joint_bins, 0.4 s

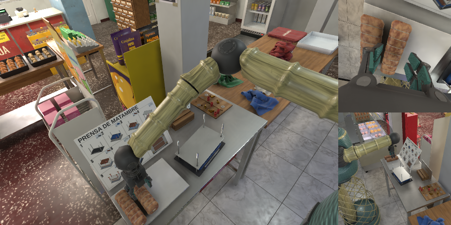R joints 98 0 59 90 100 59 -96, 661 215 956, -1 0 -100, 1 -100 0, 66. Torso joints 827. Base. Camera 275 301 1722, 59 -43 -69, -65 -76 -8

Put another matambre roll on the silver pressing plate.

119 125 122 123 121 122 132 151 128 128 128 128
